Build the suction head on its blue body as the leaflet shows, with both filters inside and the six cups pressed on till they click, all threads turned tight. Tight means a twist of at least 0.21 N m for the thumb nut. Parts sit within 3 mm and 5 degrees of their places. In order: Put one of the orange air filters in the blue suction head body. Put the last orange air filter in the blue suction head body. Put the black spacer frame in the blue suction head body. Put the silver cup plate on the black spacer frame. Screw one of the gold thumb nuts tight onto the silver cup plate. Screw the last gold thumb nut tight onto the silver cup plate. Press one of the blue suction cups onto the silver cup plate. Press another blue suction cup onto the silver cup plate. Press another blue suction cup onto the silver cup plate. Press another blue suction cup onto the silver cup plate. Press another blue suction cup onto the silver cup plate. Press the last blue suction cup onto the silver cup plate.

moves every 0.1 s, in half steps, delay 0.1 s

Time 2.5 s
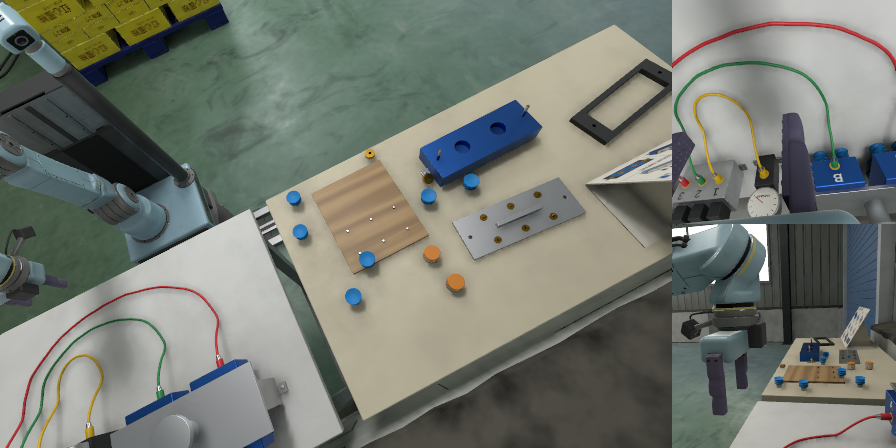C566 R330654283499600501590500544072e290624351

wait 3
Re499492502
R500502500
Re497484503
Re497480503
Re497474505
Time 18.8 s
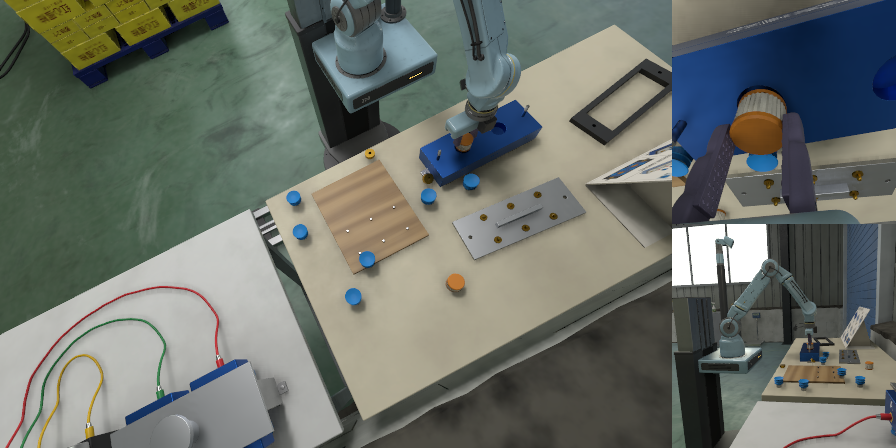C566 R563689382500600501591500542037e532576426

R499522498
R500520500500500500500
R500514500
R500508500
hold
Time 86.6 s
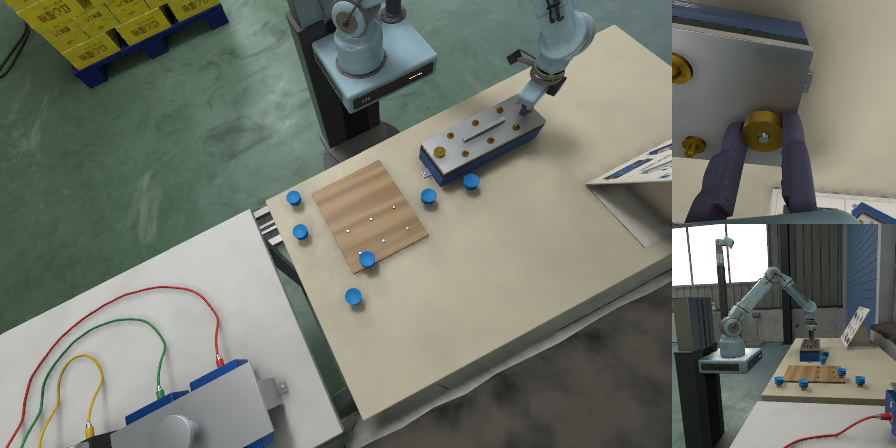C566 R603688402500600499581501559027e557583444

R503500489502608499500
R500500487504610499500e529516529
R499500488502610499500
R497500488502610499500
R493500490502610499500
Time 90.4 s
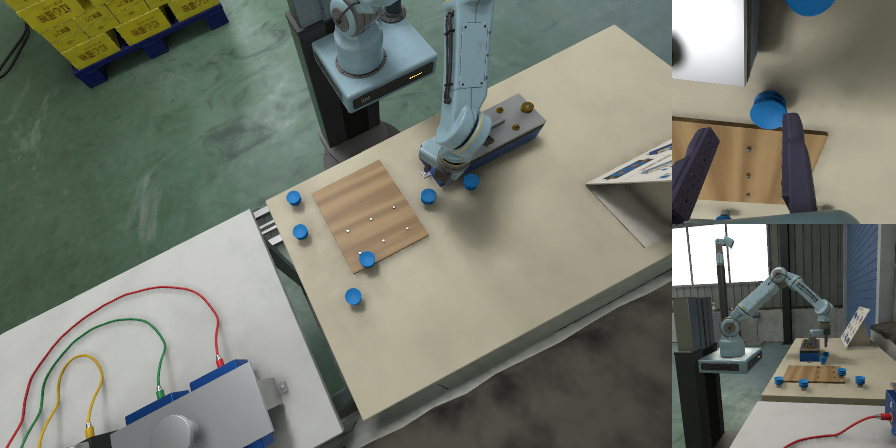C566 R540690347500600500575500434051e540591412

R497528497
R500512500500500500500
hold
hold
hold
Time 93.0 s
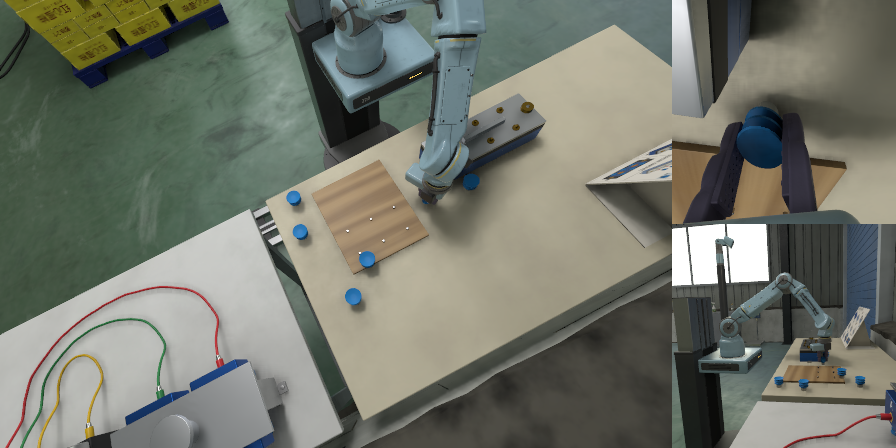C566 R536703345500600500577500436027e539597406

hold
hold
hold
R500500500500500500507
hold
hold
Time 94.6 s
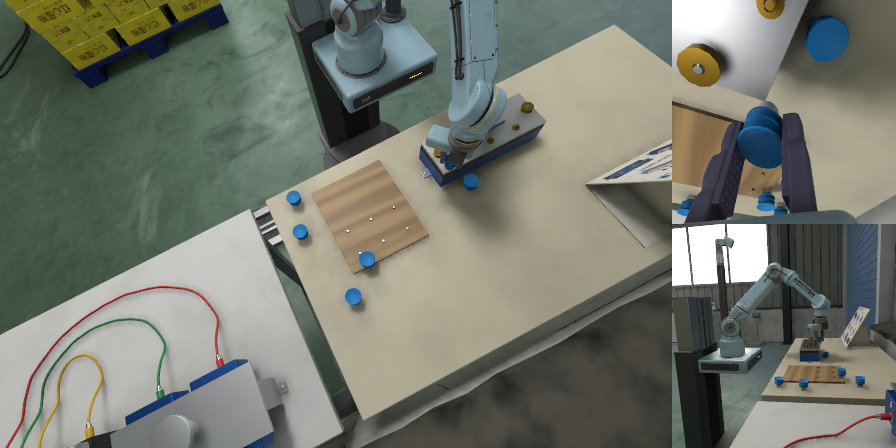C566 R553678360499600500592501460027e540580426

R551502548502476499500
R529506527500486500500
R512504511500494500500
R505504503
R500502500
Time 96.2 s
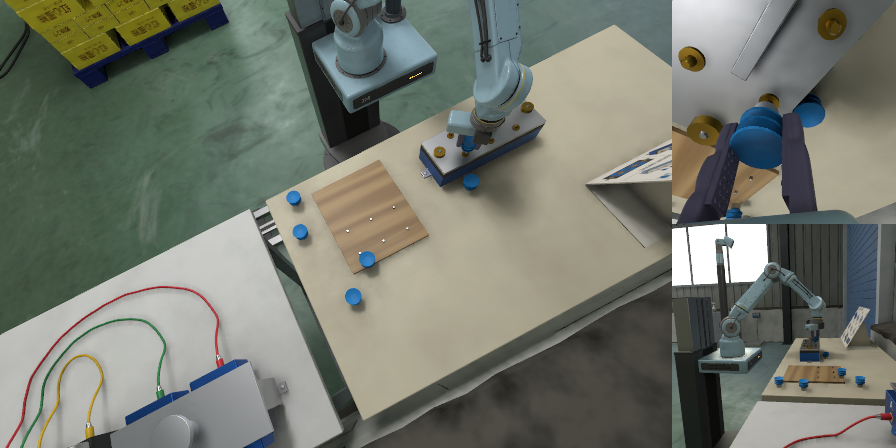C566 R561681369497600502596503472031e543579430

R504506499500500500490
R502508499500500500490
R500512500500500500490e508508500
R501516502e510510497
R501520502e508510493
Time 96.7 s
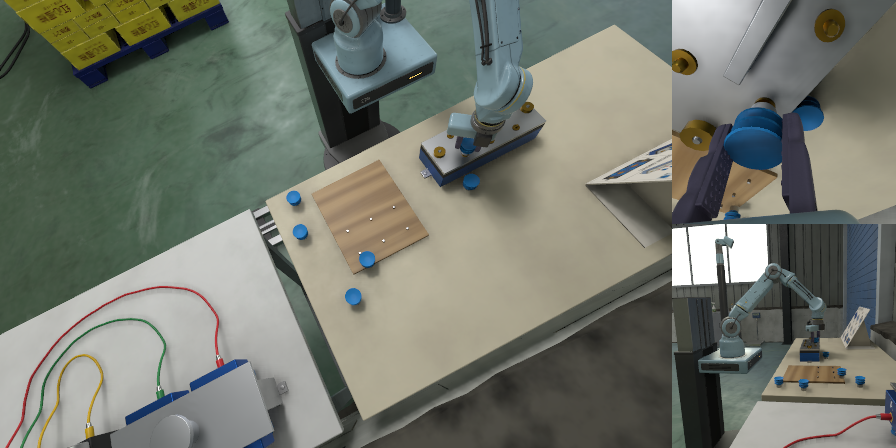C566 R562683369497600501596504472036e545581430

R501524502
R501524502
R501514502
R501504502
R501496502
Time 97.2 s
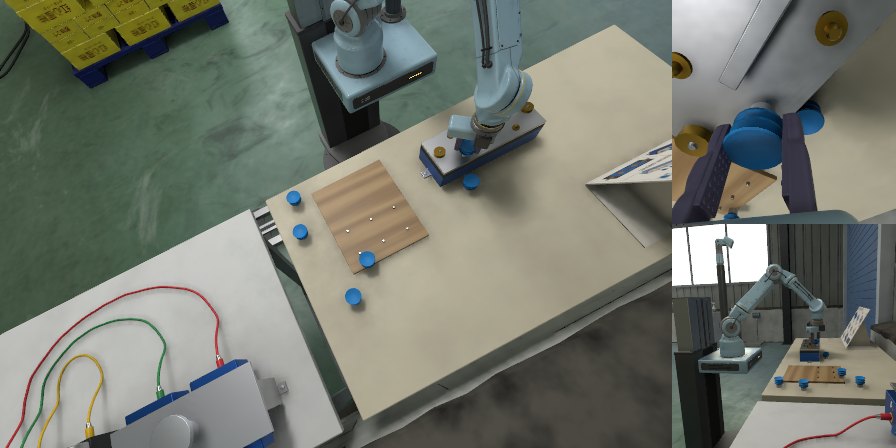C566 R562684369497600502596504472036e546582430

R501494502
hold
hold
R501494502502500499512
hold
hold
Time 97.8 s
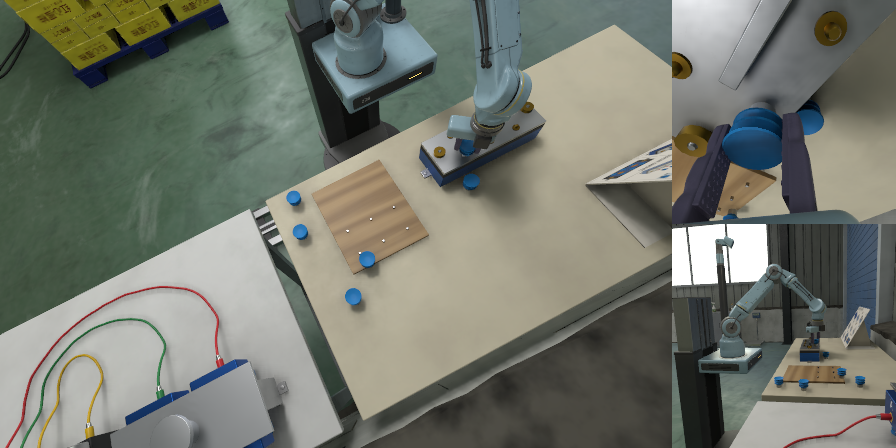C566 R562684369498600502596503473044e545581430

hold
R500498500
R502492499
R505478494500498500500
R509462487504494499500
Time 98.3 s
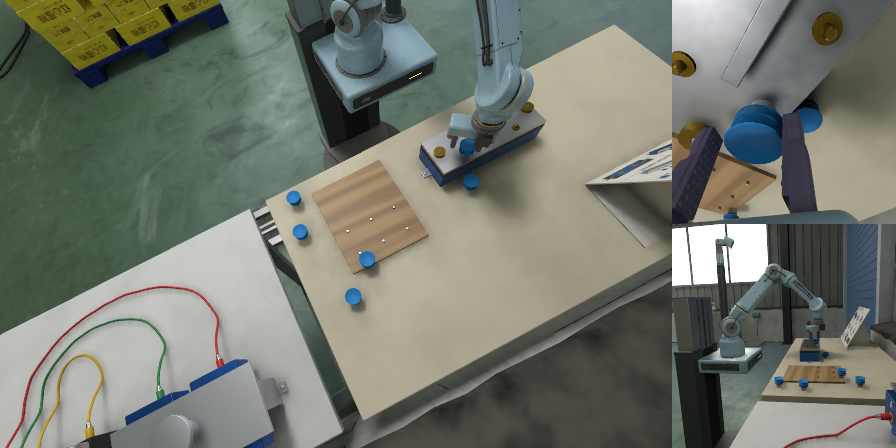C566 R563681369497600502596503473049e545581430

R513458473509486495503
R520466455517476493500
R520498453519474494500
R515542464513480496500
R509572481507488496500
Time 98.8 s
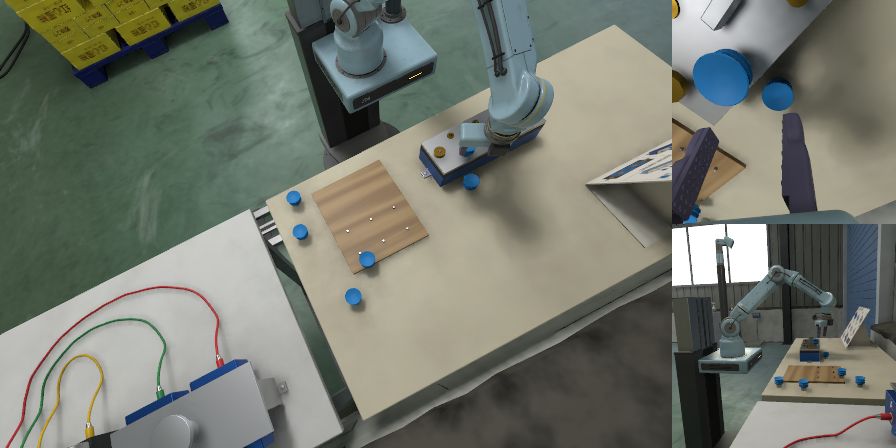C566 R567678359500599515600501491052e543587419

R504584493
R499572498
R501550502
R500528500
R500516500
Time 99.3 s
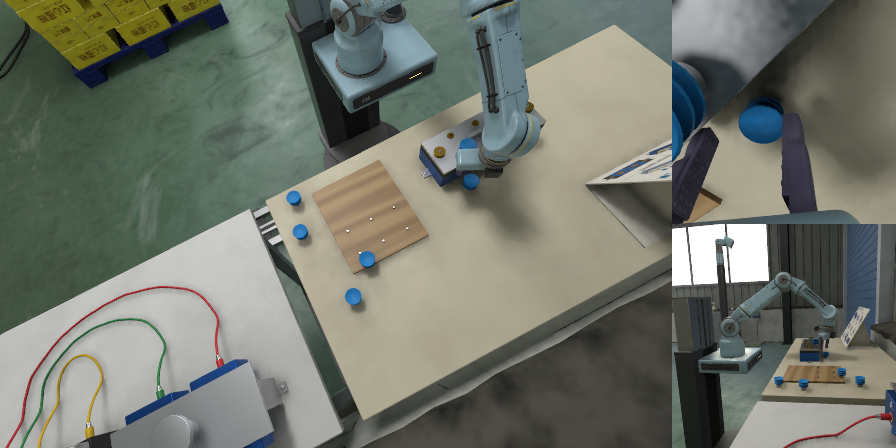C566 R567694358501599516600500493052e546595413

hold
hold
R499506496
R500512492
R499524488
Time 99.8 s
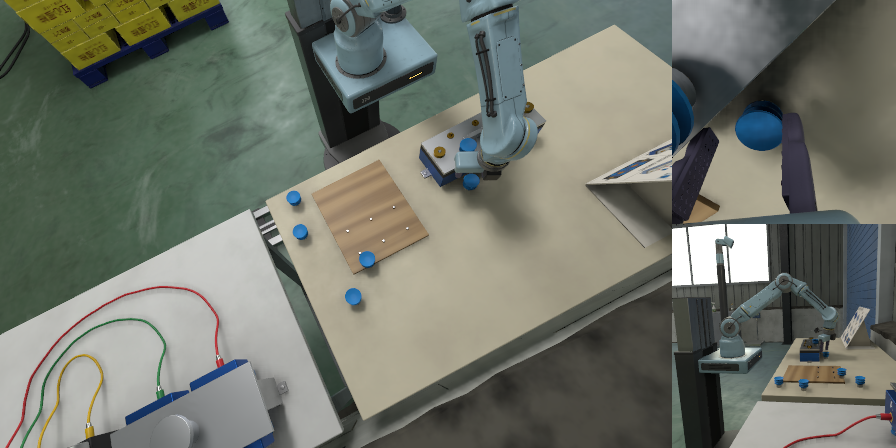C566 R567696357501599516600500493052e546596412

R499534490
R500532494
R499520498500500500489
R492512500
R484506501
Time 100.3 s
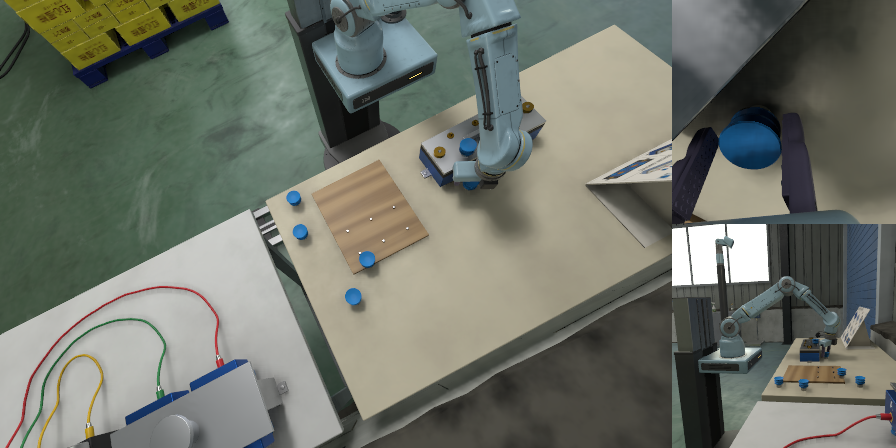C566 R566703356501599516600500493042e547601408

R488502501
hold
hold
R500500500500500500484
hold
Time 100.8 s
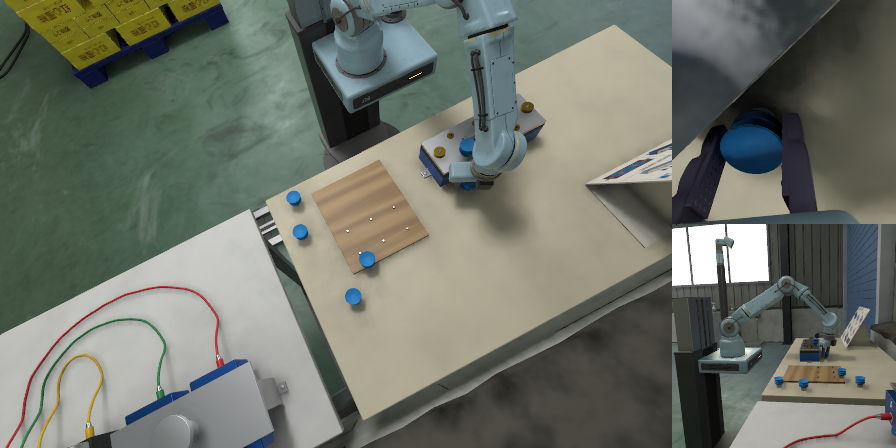C566 R565703356501599516600500493039e546600408

hold
hold
hold
hold
R500500500500500500492
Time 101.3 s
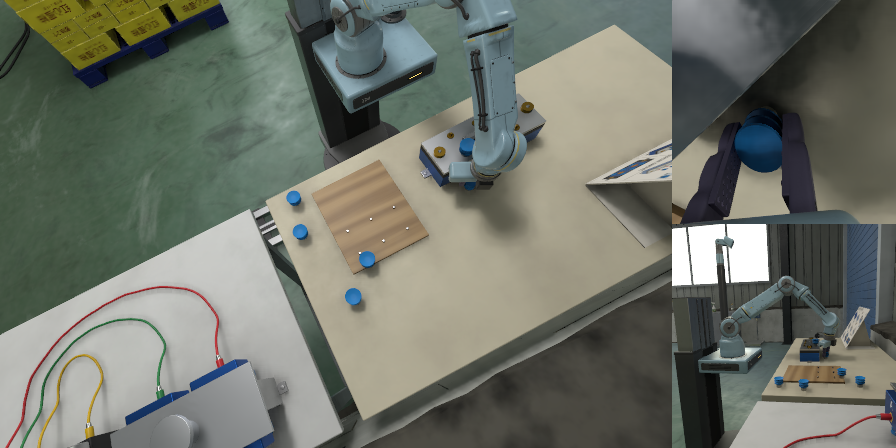C566 R565703356501599516600500493028e546600408

hold
hold
R500500500500500500496
hold
hold
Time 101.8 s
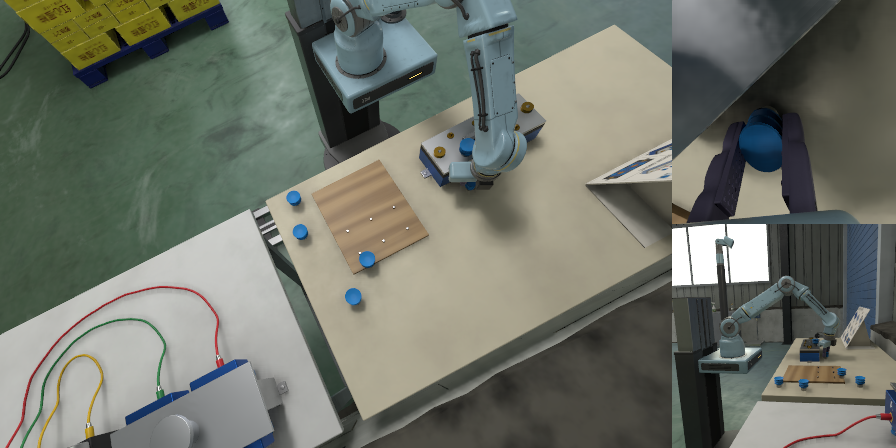C566 R565703356501599516600500493027e546600408

hold
hold
R500490500
R500476500
R500450500
R500428500
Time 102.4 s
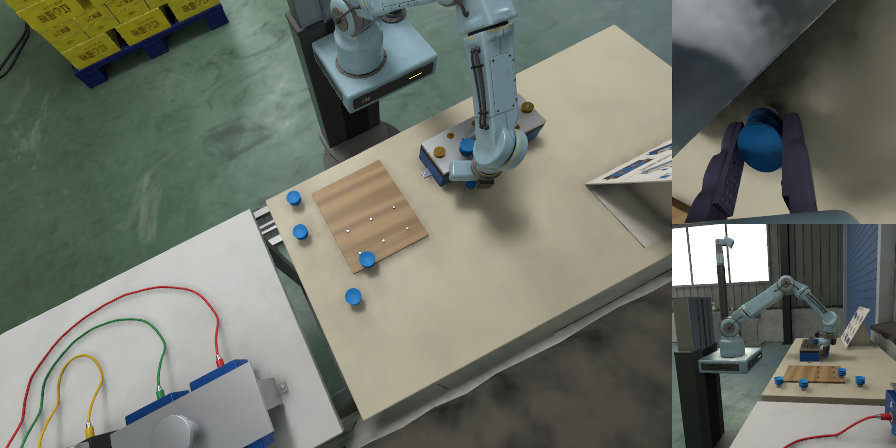C566 R565700356501599516600500493027e545597410

R498410501
R500404500
R504404505
R508412514
R522438539e503466545
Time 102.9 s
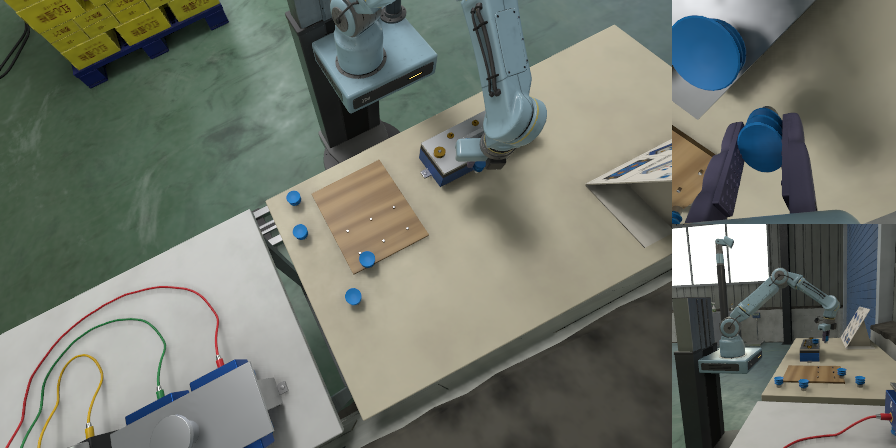C566 R565675357501599516600500493027e540586418

R537472562
R548514580
R546540578
R536544558
R523534535
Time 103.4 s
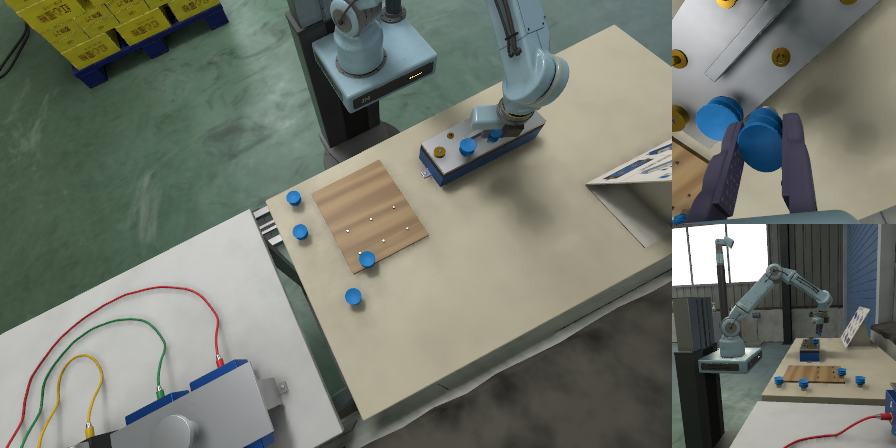C566 R576675374501599516600500493027e545581429

R508518514
R504508505
hold
hold
hold
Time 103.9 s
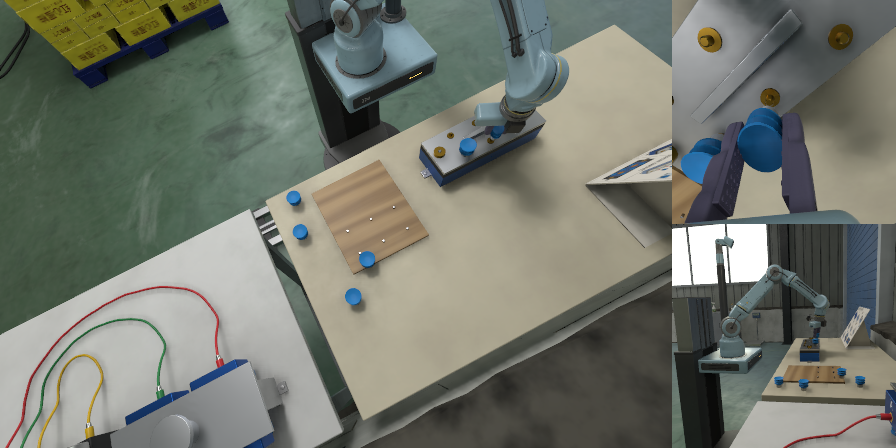C566 R578678377501599516600500493027e547582430

R499504502
R500508506
R502510508
R502510508
R502510506
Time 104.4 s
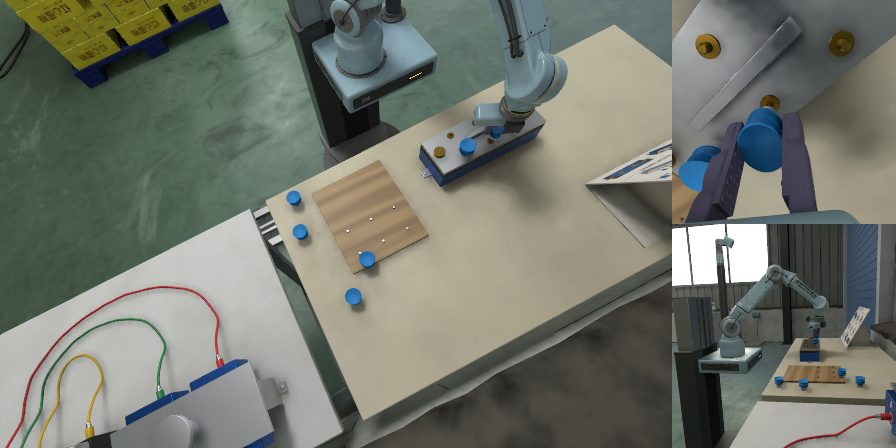C566 R578680379501599516600500493027e547582430

R503508503
R504506499499500498500
R504504499499500498490
R502506499500500500490
R502508499500500500490
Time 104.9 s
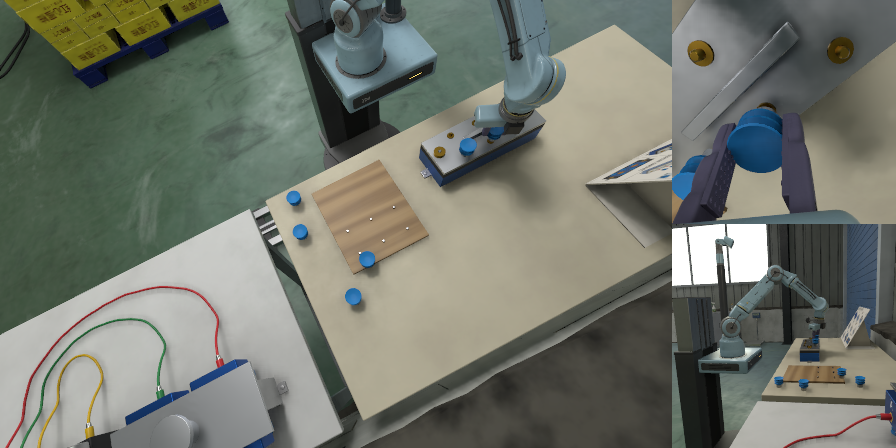C566 R579682379502599515600499493034e548583430

R502512501500500500490
R502516501
R502522501
R501526502
R501524502
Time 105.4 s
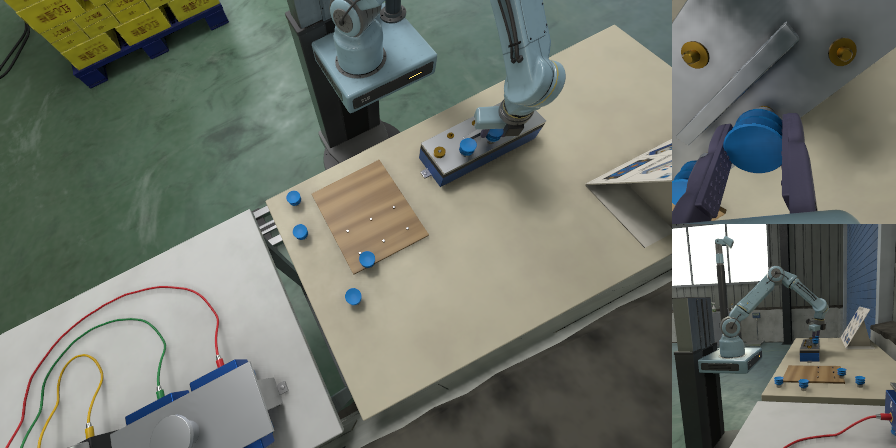C566 R579684379501599515600500493036e549584429

R501516502
R501508502
R501500502
R500498500
hold
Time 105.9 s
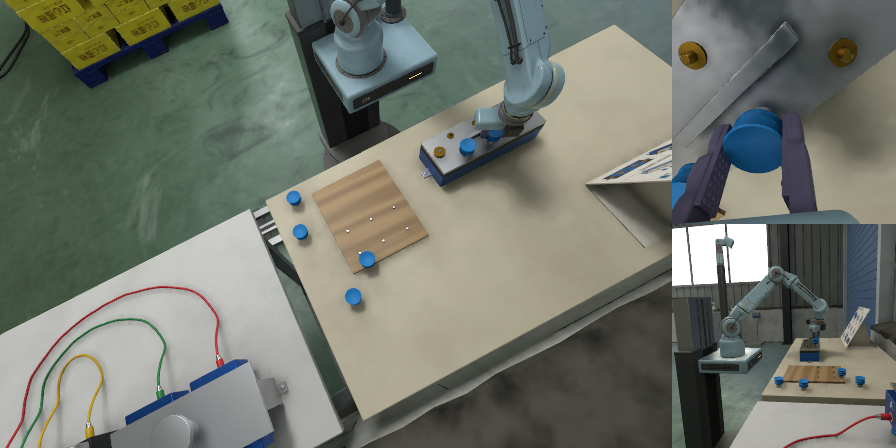C566 R579684379502599515600500493036e548584429

hold
R500498500500500500513
hold
hold
R500498500
R500496500
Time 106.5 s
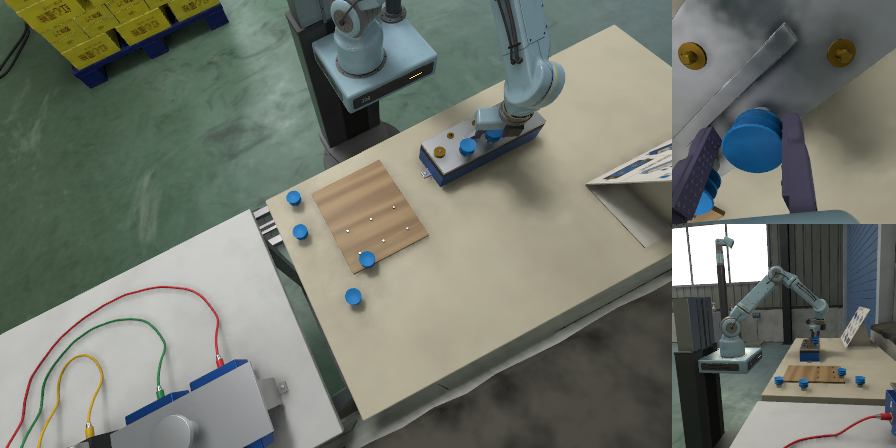C566 R579684379502599516600499493049e548584429

R502492499
R502480499
R499462498
R485456486
R463466467498500501500
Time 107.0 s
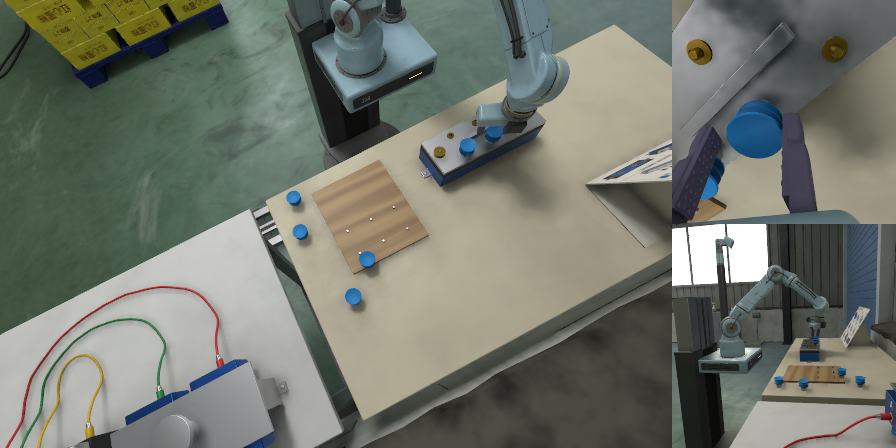C566 R579678378502599515600499493049e546581430

R440480443496500501500
R417490424496500499500
R405498415494500500500
R401502412494500502500
R403500411494500502500
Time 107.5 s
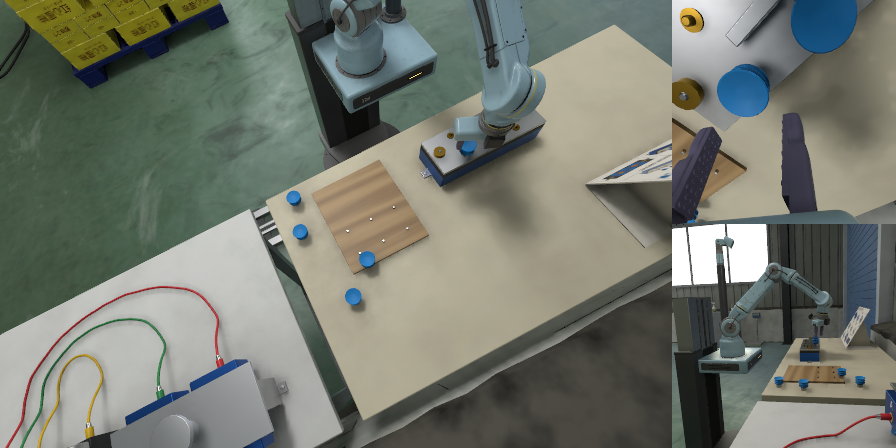C566 R559674361501599511600499493049e536582420

R401500412494500500500
R400500413494500500500
R399500411494500502500
R401502410494500502500
R404504413494502500500
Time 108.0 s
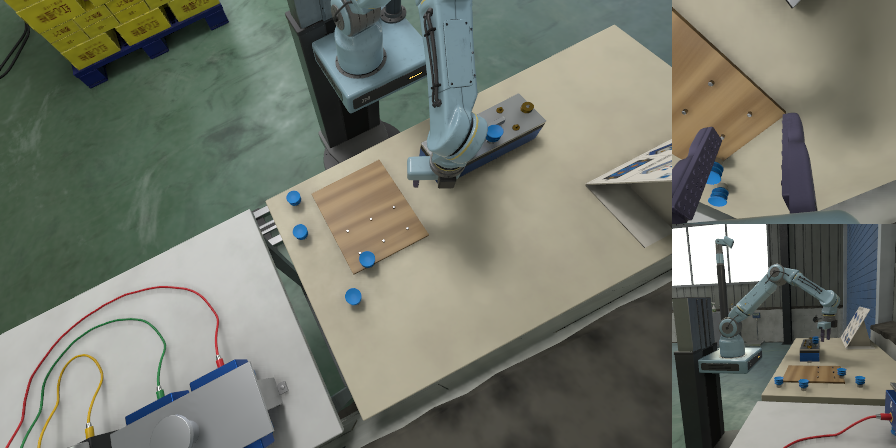C566 R532674337501600507600500493049e524588405

R404514413494502500500e458548441
R406534415494500502500
R412554419494500502500
R418570426494500500500
R435568440
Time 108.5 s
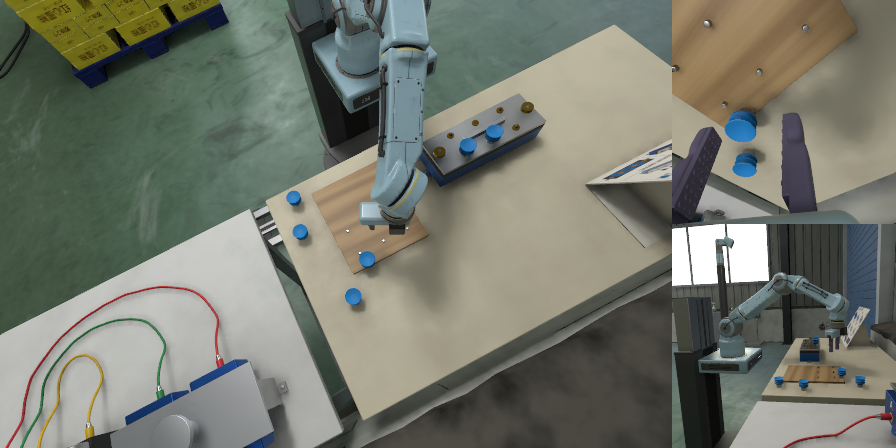C566 R506683315500600502600500493049e511605389

R457552460
R480530481
R494514493498500501500
hold
hold
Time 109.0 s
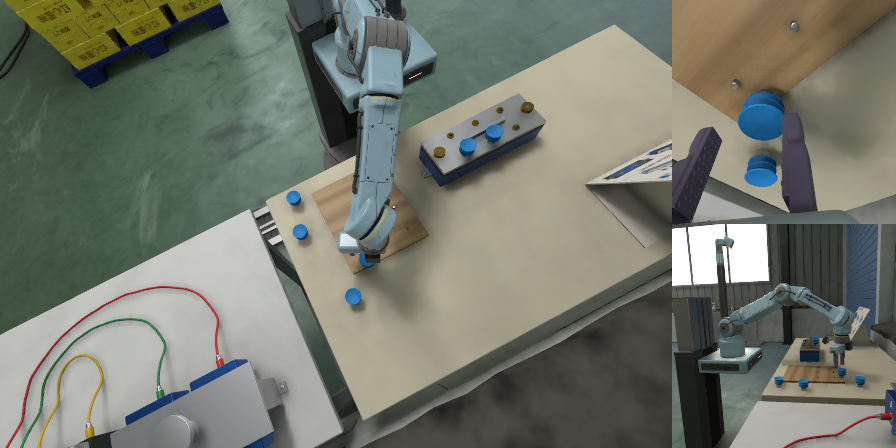C566 R498693307500600501600500493049e507614384

hold
R501506496
R502514491
R502526491
R502532491498502501500
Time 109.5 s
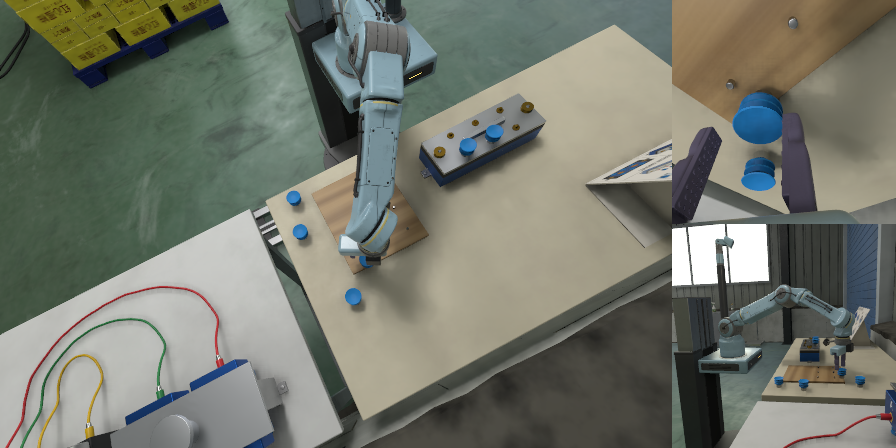C566 R498696306500600500600500493049e507616382

R500532494
R499522498500500500492
R492512500
R485506500
R488504501
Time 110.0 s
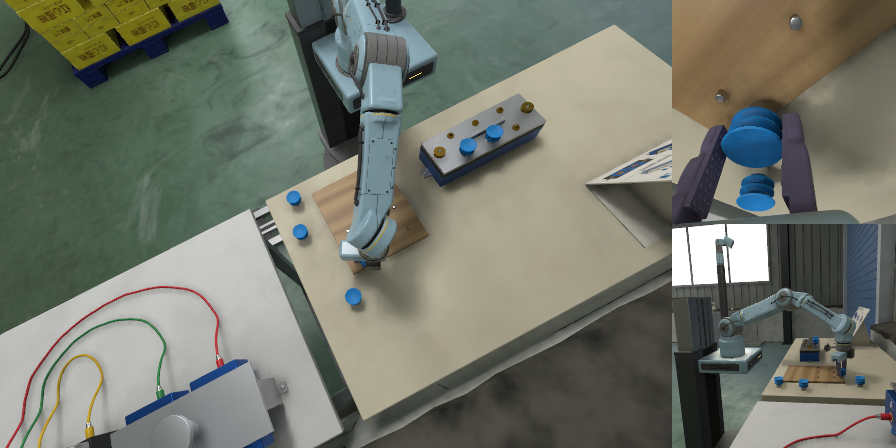C566 R497701305500600500600500493041e506620381

hold
hold
R499498498500500500484
hold
R500500500
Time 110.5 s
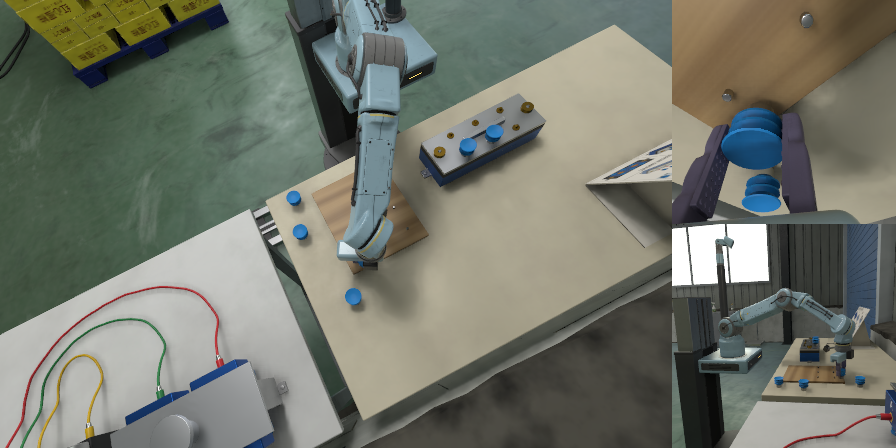C566 R496701305500600500600500493037e506620381

hold
hold
hold
R500502500500500500493
hold
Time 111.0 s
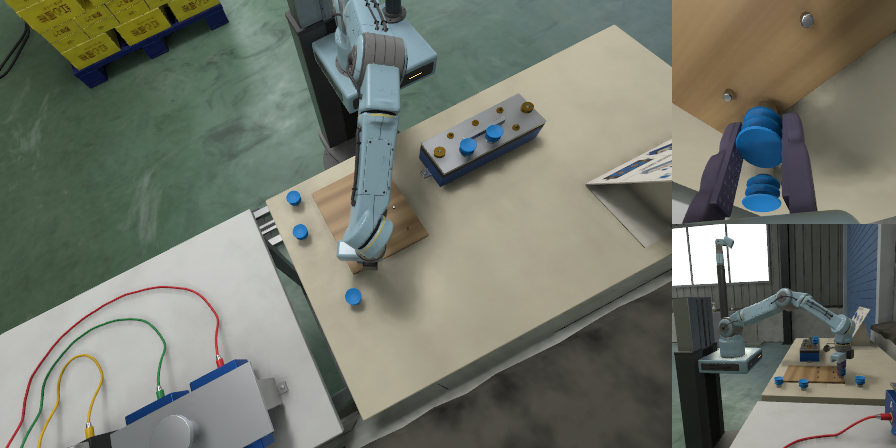C566 R496701305500600500600500493028e506620381

hold
R500500500500500500506
hold
hold
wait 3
R502490501
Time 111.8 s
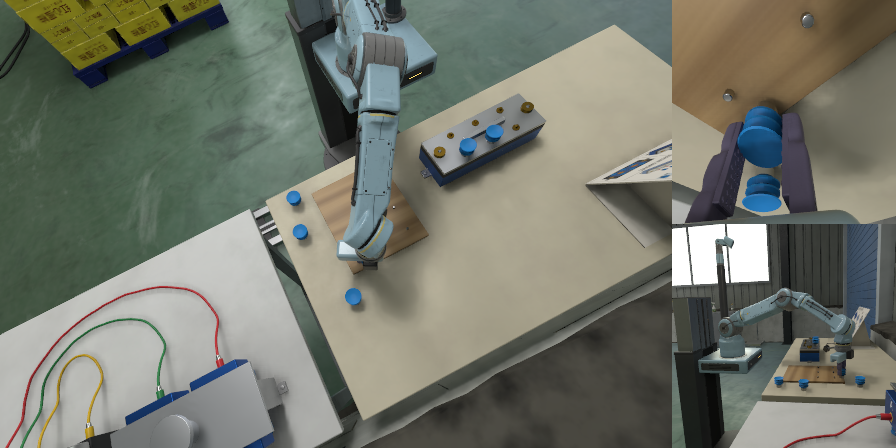C566 R496701305500600500600500493027e506620381

R508476506
R525450520
R544430537
R567416558
R583412570
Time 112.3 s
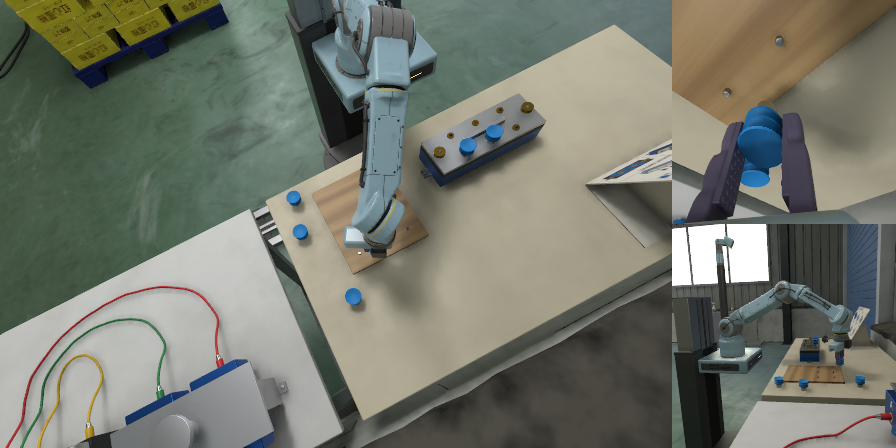C566 R505687313500600500600500492027e512605389

R591418576
R594432579
R596456580
R601476583
R601492583e554464565
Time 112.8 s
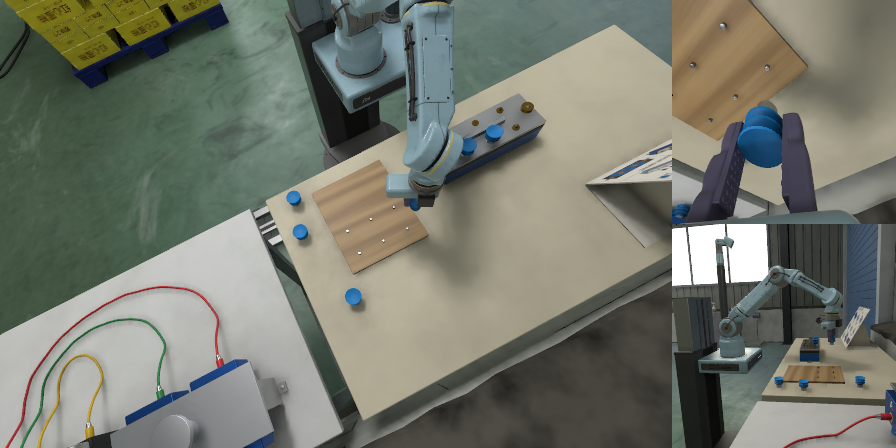C566 R531671334499600499600500493027e526586408

R602498585
R601500583
R601500583
R602500585
R602500585
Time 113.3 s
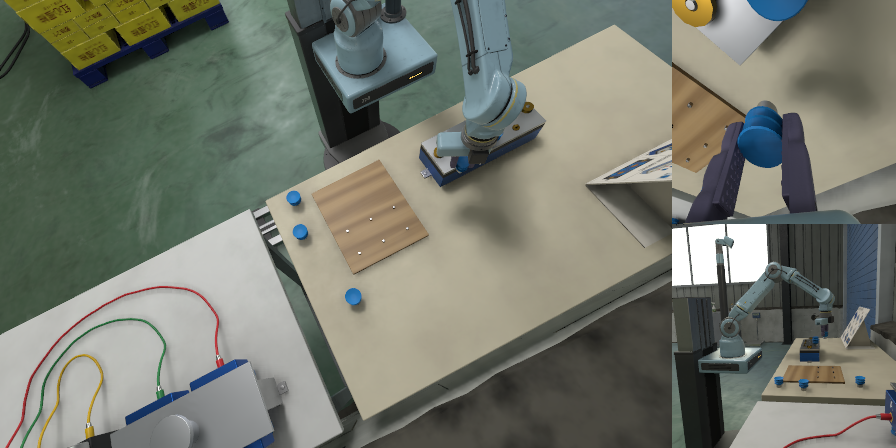C566 R559671356499600500600501493027e538580425

R599500584
R599500584501500498500
R599500584
R594504581
R580516566
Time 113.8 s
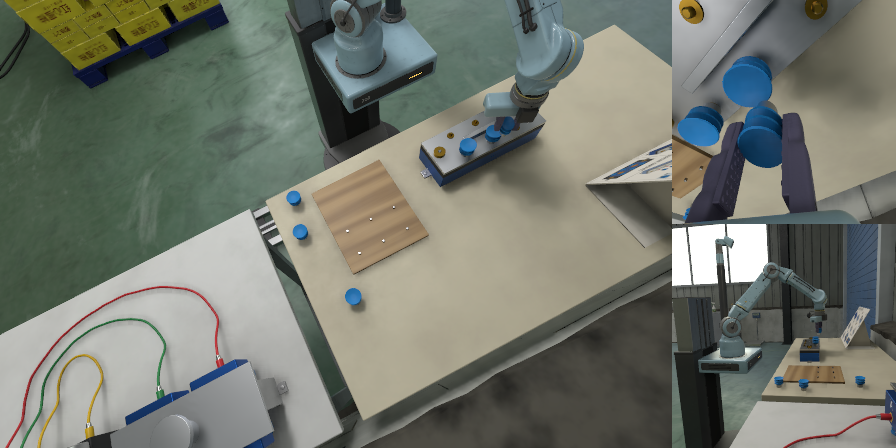C566 R583671376500600500600500492027e546578436

R561526551
R535532527
R514530511e522516504
R502520501e513510502
R500508500e504504499
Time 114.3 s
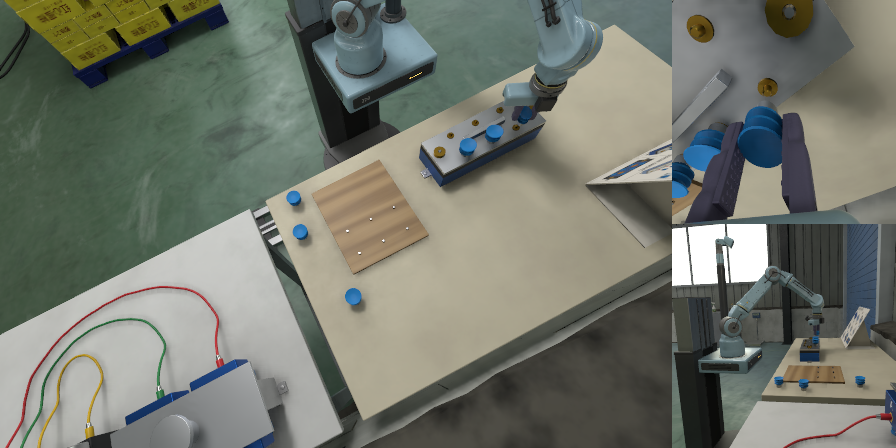C566 R595678385500600500600500492027e555582441

R500502500
hold
hold
R501504502501500502500
R500506506
R500508508
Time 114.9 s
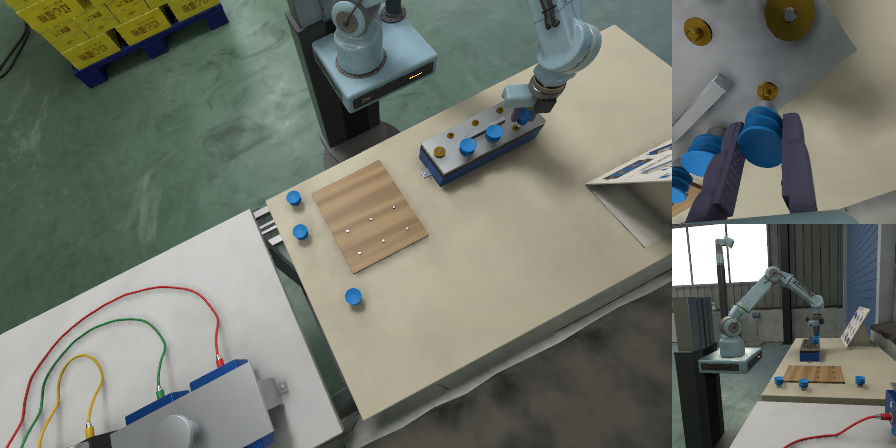C566 R595680385499600500600501493027e556583441

R502506508
R503508503
R504506501501500502505
R504504499500500500492
R504504499500500500490
